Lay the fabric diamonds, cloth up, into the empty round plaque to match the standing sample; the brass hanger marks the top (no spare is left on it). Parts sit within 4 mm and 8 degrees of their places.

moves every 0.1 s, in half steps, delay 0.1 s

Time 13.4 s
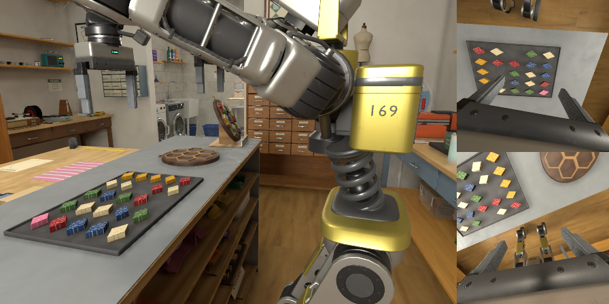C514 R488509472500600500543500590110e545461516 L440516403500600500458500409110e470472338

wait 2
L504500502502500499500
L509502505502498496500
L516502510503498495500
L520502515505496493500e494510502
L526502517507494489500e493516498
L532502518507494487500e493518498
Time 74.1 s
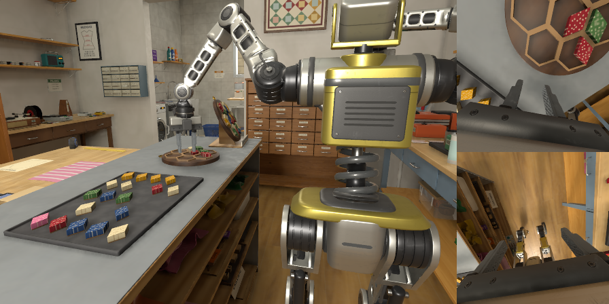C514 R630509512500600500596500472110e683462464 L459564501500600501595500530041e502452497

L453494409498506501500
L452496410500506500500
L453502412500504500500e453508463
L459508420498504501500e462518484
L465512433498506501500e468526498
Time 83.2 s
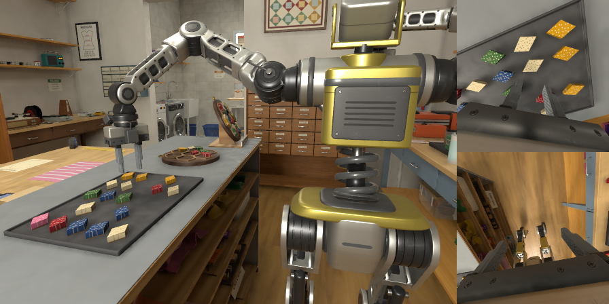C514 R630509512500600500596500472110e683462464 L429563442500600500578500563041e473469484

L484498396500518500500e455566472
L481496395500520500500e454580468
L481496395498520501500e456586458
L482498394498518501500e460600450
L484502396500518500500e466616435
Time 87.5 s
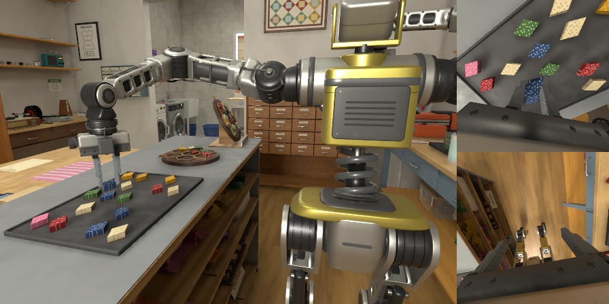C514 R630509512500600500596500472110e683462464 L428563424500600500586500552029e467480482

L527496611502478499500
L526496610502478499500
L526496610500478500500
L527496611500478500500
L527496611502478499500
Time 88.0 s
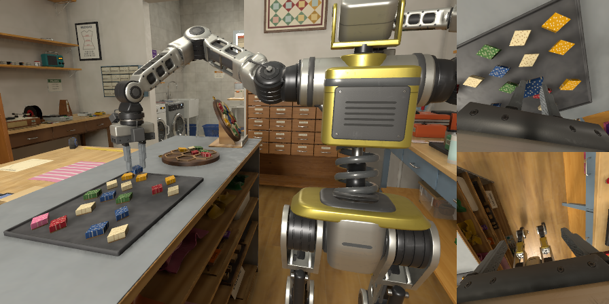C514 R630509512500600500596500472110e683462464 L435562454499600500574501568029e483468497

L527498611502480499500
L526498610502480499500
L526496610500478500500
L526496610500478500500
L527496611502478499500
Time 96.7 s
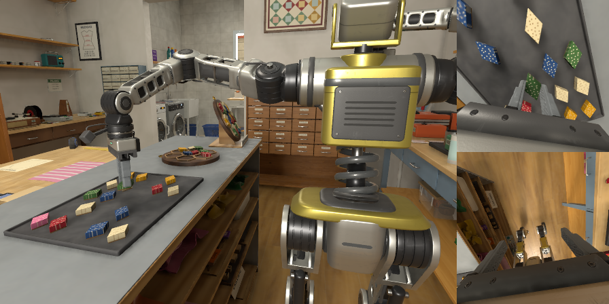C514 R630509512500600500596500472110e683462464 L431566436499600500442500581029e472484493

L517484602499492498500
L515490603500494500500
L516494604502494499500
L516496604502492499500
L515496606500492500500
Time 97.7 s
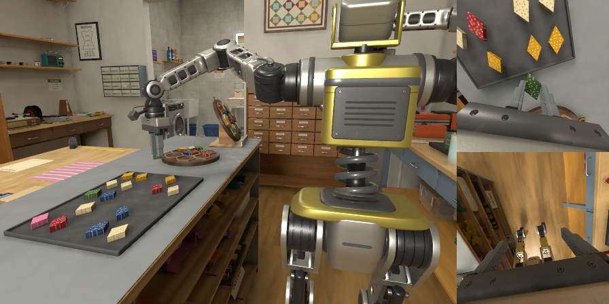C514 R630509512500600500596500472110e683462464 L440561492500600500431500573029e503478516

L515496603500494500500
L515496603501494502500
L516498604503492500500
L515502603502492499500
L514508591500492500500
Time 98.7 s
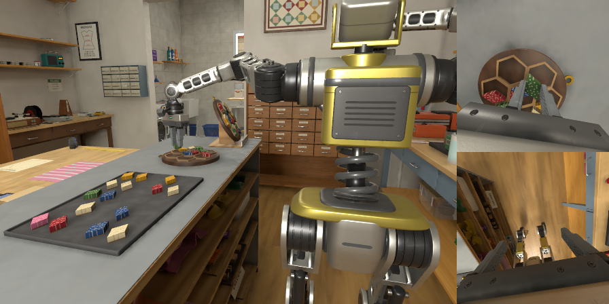C514 R630509512500600500596500472110e683462464 L447566535500600500422500563029e515488522

L500508500
L500502500
L500500500500498500500
hold
hold
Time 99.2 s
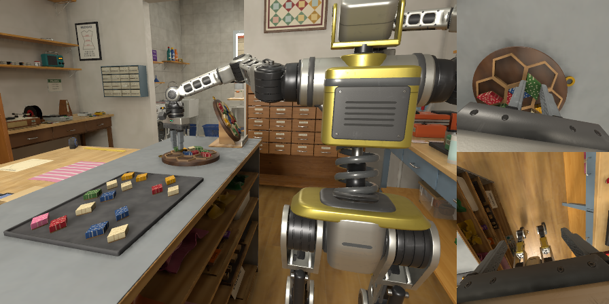C514 R630509512500600500596500472110e683462464 L447567535500600500421500562029e515489523

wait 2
L499506498
L496514498500502500500
L497520500
L500522500
L501518502
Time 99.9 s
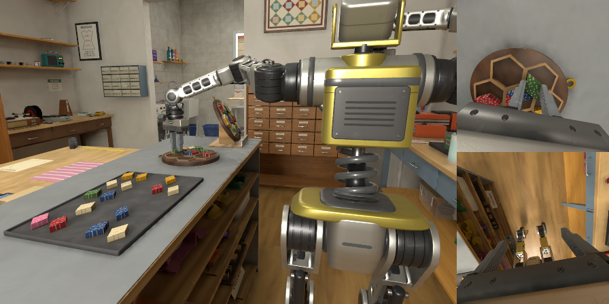C514 R630509512500600500596500472110e683462464 L447570535500600500422500562029e514491523

L500514500
L500510500
L502506499500500500510
L503502500500500500507
hold
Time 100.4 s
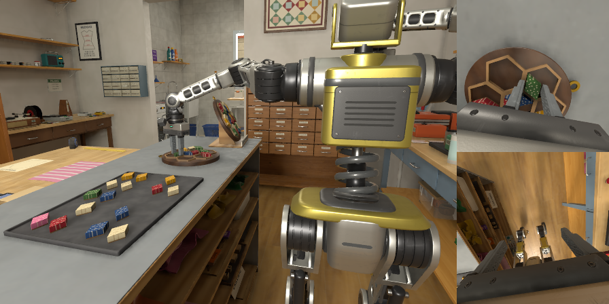C514 R630509512500600500596500472110e683462464 L447573535500600500422500563039e514492523

L500500500
hold
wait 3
L501482494500500500505
L502464483
L505462458
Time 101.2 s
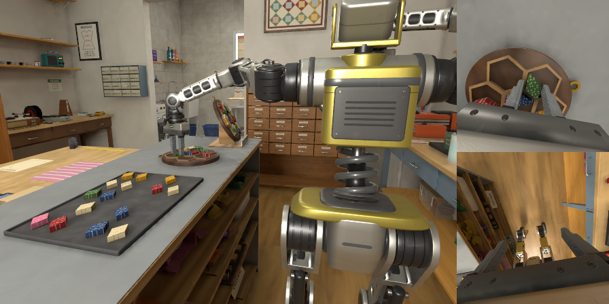C514 R630509512500600500596500472110e683462464 L447571534500600500422500563041e515489523

L508472430
L509480406500502500500
L512486396
L513490390499502498500
L511492389499502498500e480468485
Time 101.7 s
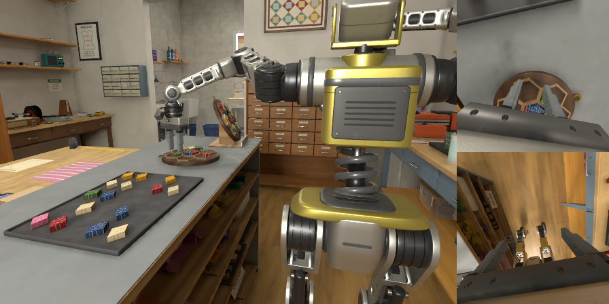C514 R630509512500600500596500472110e683462464 L450564512500600501423499563041e515481521

L510494387
L511494389
L511496389498502501500
L513498390
L511504402499502498500
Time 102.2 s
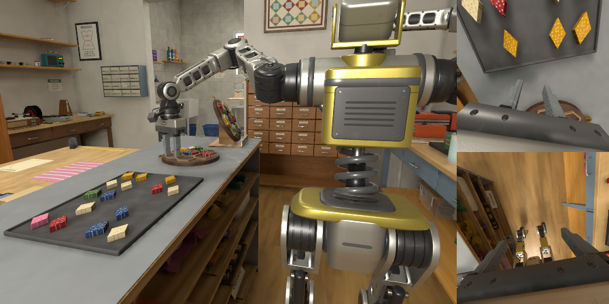C514 R630509512500600500596500472110e683462464 L452563482499600500424499564041e506475515

L508512417499502498500
L505522442
L504526463500502500500
L502524483
L501516494
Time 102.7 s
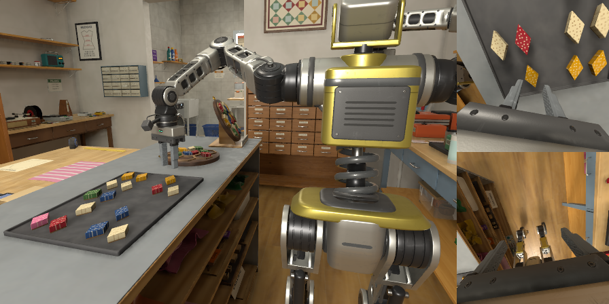C514 R630509512500600500596500472110e683462464 L454568465500600501425500566041e495476511

L500508500
hold
hold
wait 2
L500516500500496500500
L497530500500492500500
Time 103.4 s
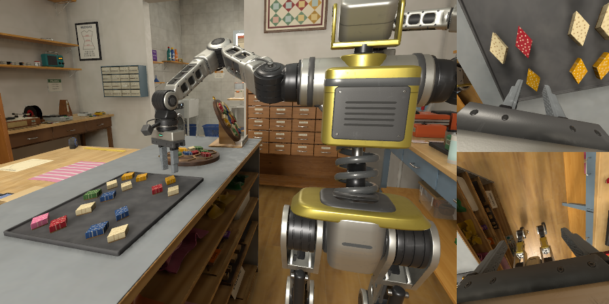C514 R630509512500600500596500472110e683462464 L454569465500600500425500566041e494477511

L497532500
L500524500500498500493
L501514502
L500508500
hold
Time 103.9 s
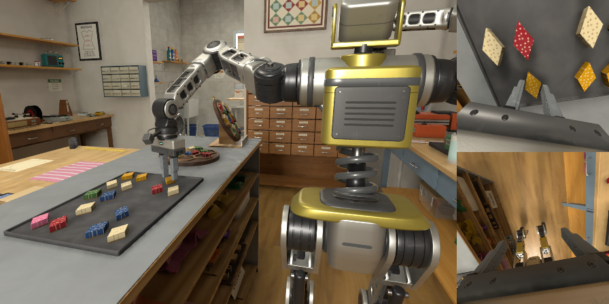C514 R630509512500600500596500472110e683462464 L454576465500600500422500563034e491479510

hold
L500498500500500500486
hold
L500496500
L500482500500504500500
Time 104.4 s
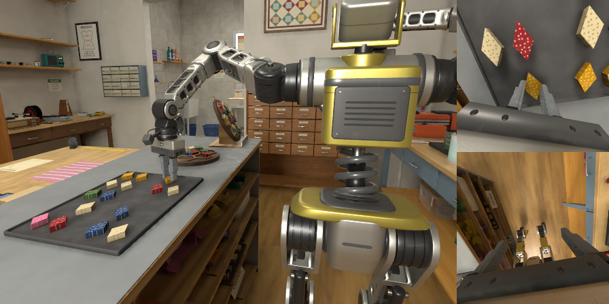C514 R630509512500600500596500472110e683462464 L454576465500600500422500563029e492479510

L501464504500508500500
L503452523500516500500
L503450546500524500500
L503460572500528500500
L502472590500528500500
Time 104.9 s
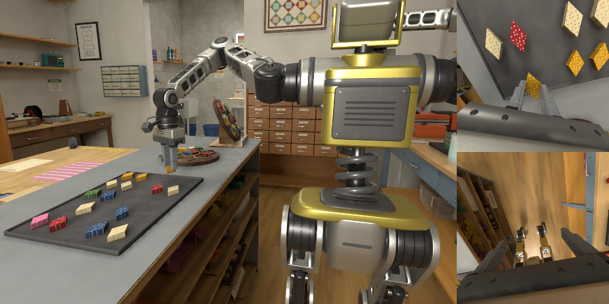C514 R630509512500600500596500472110e683462464 L454565472500600500432500573029e503474514

L503484600500530500500
L504490602500530500500
L504494602500528500500
L505494603500528500500
L505494603500530500500
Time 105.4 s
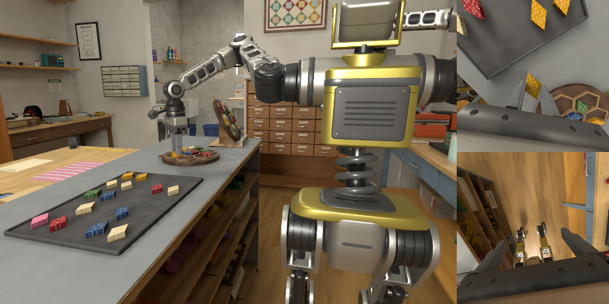C514 R630509512500600500596500472110e683462464 L456562498500600500454500589029e518474519

L504496602502530499500
L504496602502528499500
L504496602501528502500
L505498603501528502500
L503500600502528499500
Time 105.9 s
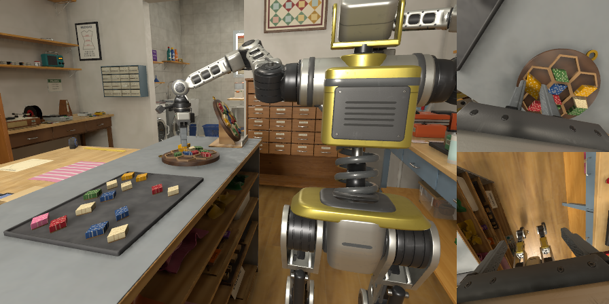C514 R630509512500600500596500472110e683462464 L457561526500600500480500598029e524479521

L502506590502528499500
L501512576501528502500
L503522552501530502500
L501526530502528499500
L500522513502520499500
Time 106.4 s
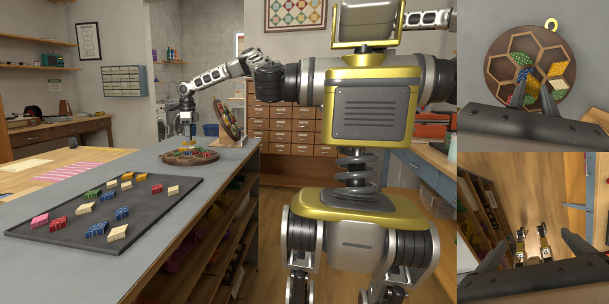C514 R630509512500600500596500472110e683462464 L458564546500600500506500600029e522485523

L500516503500512500500
L500508500
hold
hold
hold
hold
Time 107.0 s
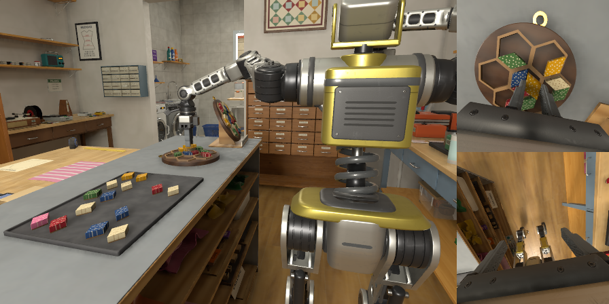C514 R630509512500600500596500472110e683462464 L458567546500600500514500599029e521486523

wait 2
L500508503500502500500
L500514503
L500518500500502500500
L500518500
L500514497
L500508497
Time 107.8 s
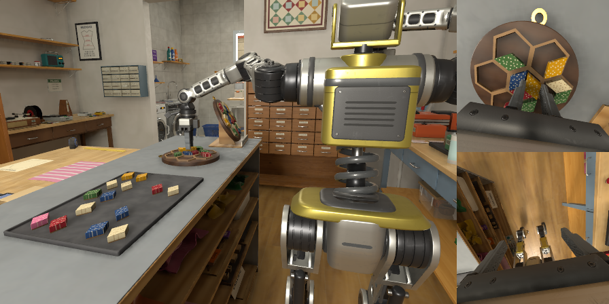C514 R630509512500600500596500472110e683462464 L458571547500600500515500599029e520488523

L502504499
L502502499500500500510
L500502500500500500507
hold
L500500500
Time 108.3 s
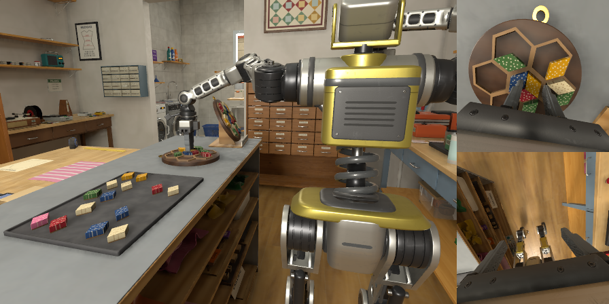C514 R630509512500600500596500472110e683462464 L458572546500600500515500599036e520488524

hold
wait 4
L501482494500498500505e502480496
L499466483500496500500
L496464457500492500500
L495474430500488500500
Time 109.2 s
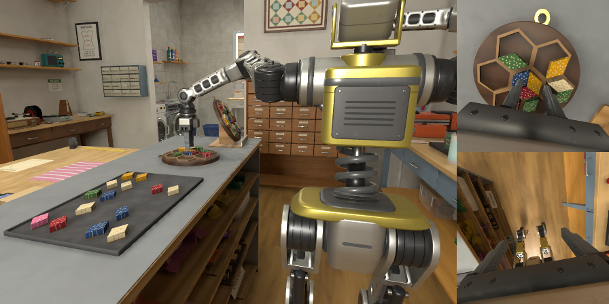C514 R630509512500600500596500472110e683461464 L458567544500600500513500599041e521483522

L493484408500486500500
L491490395500486500500
L491496389500486500500
L491498389500486500500
L491498389497486500500
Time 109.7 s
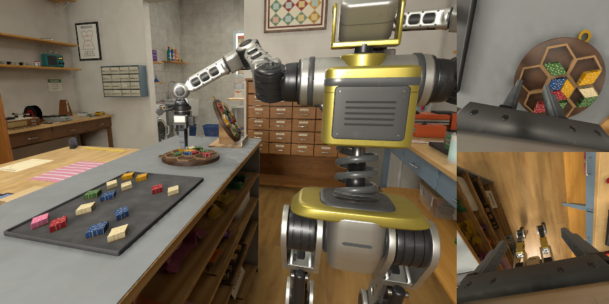C514 R630509512500600500596500472110e683461464 L456564518500600501500499600041e519475519

L491498389497486500500
L491500389500486500500
L493500391500486500500
L493498391500486500500
L493498391499486498500
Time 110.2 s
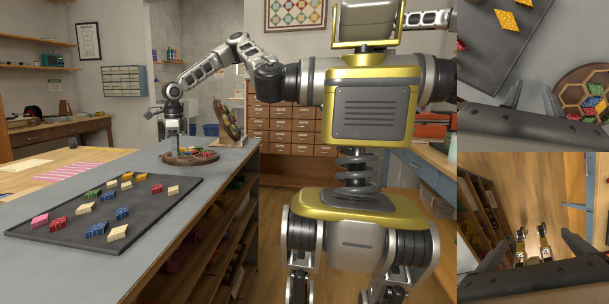C514 R630509512500600500596500472110e683461464 L453563488500600500487500599041e507470514

L491498389497486500500
L491498389498486501500
L491500389500486500500
L493500391500486500500
L493498391500486500500
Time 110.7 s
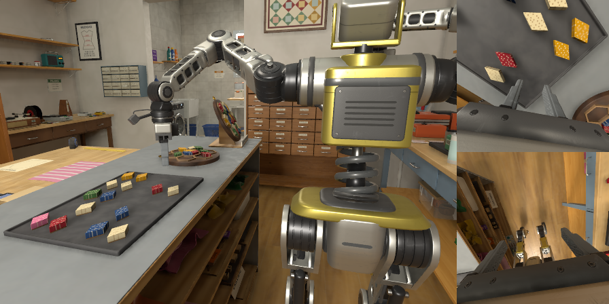C514 R630509512500600500596500472110e683462464 L451563458500600501474499597041e489472505

L493498391500486500500
L491498389498486501500
L491498389497486500500
L491498389499486498500
L491500389500486500500
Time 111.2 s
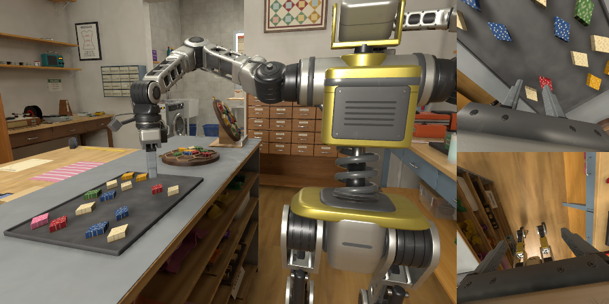C514 R630509512500600500596500472110e683462464 L448562429500600500462500592041e470482489

L491500389498486501500
L491500389498484501500
L491500389500486500500
L491504392500486500500
L493510404498486501500
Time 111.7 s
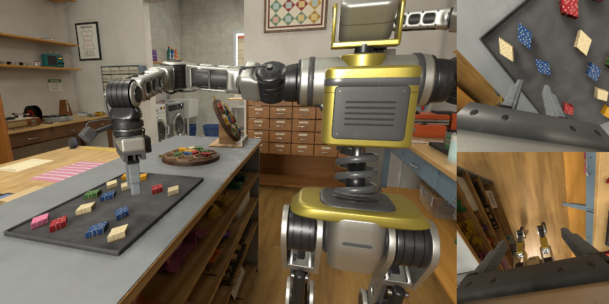C514 R630509512500600500596500472110e683462464 L446562399501600500450500587041e458503467

L495516420498486501500
L495522443500486503500
L497528464500486503500
L498526484498490501500
L499516496500494500500
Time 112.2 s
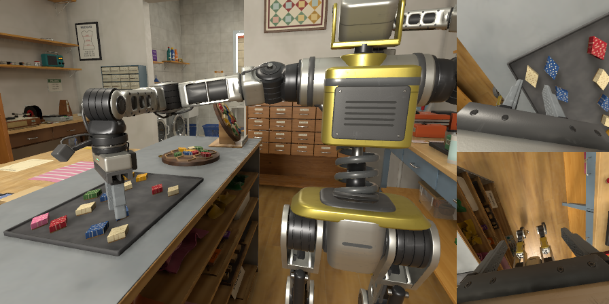C514 R630509512500600500596500472110e683462464 L445568383500600500439500579041e457513453

L500508500500496500500
hold
hold
hold
hold
L499514498500502500500
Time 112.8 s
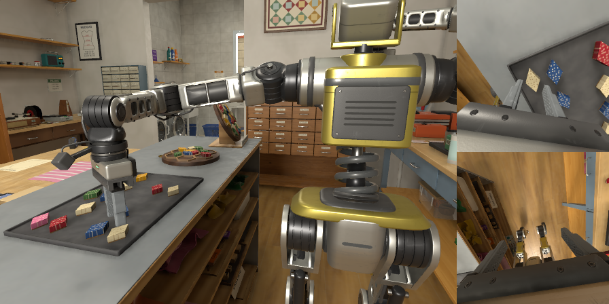C514 R630509512500600500596500472110e683461464 L444569382500600500437500578041e457513453

L495528497500504500500
L496534498
L499528498500502500493
L500516500
L500508500
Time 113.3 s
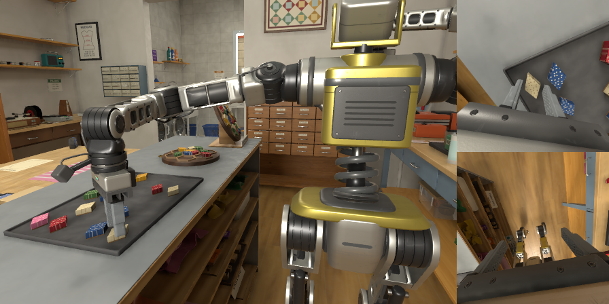C514 R630509512500600500596500472110e683461464 L444576382500600500439500579034e458515452

hold
hold
L500500500500500500486
hold
L500496500
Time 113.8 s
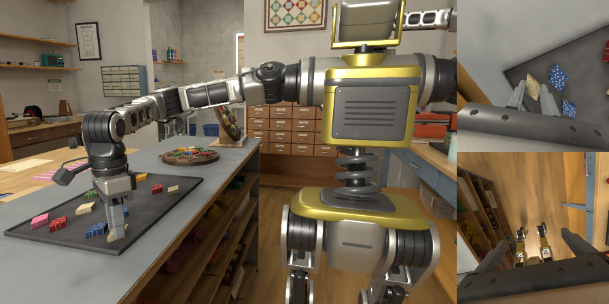C514 R630509512500600500596500472110e683461464 L444576382500600500439500579029e458515452

L500478500
L499460506500498500500
L498450527
L499450554500496500500
L498462581500496500500
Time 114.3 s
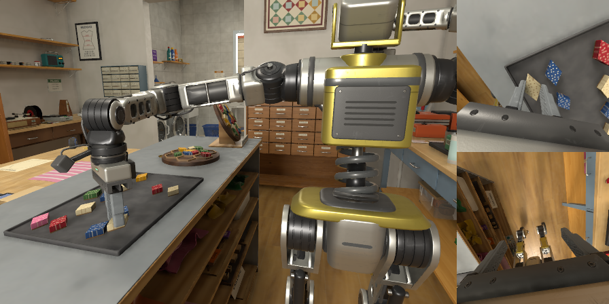C514 R630509512500600500596500472110e683461464 L444568386500600500438500579029e457509459

L497476599499496498500
L499488608500496497500
L499494611502496499500
L497496609502496499500
L497496609500496500500
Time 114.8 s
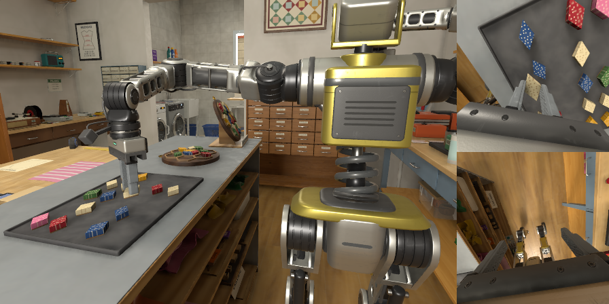C514 R630509512500600500596500472110e683461464 L443563413500600500435500576029e465488482

L497498609500496500500
L496498611
L496496611502496499500
L497496609
L497498609500496500500
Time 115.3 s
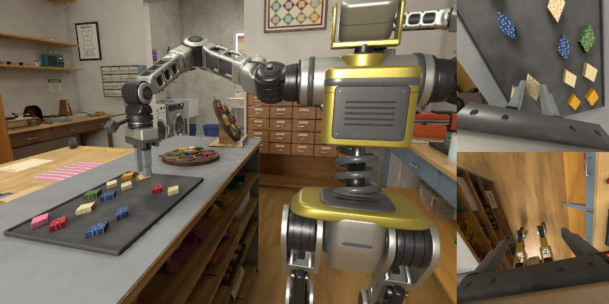C514 R630509512500600500596500472110e683461464 L443562443500600500432500574029e480475498

L497498609500496500500
L497496609500496500500
L497496609500496500500
L496498611502496499500
L496498611502496499500
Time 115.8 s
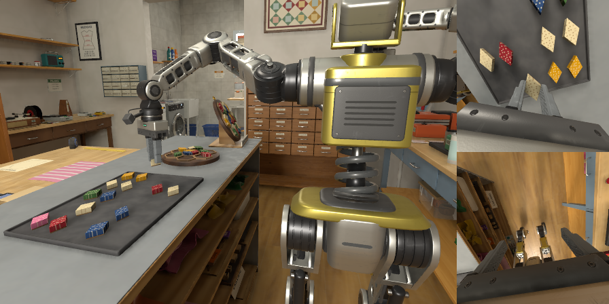C514 R630509512500600500596500472110e683461464 L442562472500600499430500571029e496472509

L497498609500496500500
L497498609501496502500
L497496609503496500500
L497496609502496499500
L497498609500496500500
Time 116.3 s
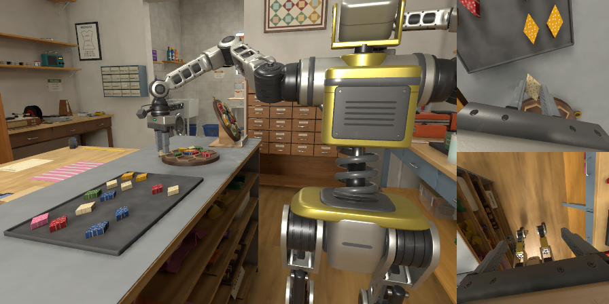C514 R630509512500600500596500472110e683461464 L442561502500600500427500569029e506476516

L496498611501496502500
L497498609501496502500
L497498609502496499500
L497500609502496499500
L496502608500496500500
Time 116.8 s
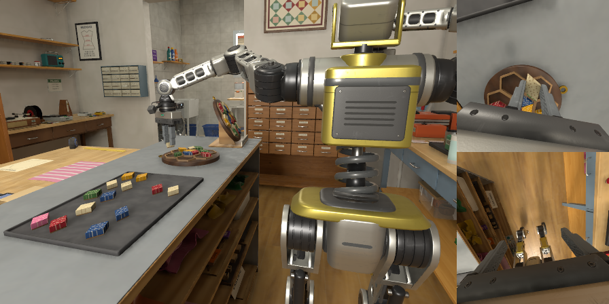C514 R630509512500600500596500472110e683461464 L441560531500600499425501566029e509484520

L497508597501496502500
L498514581503496500500
L496522557503496500500
L496528534500496500500
L498524517502496499500
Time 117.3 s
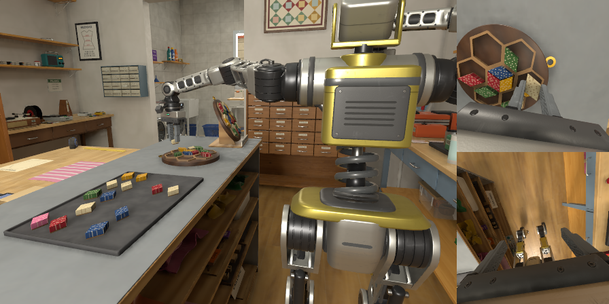C514 R630509512500600500596500472110e683461464 L441564552500600499423500563029e503494520

L499516506
L500508500
hold
hold
hold
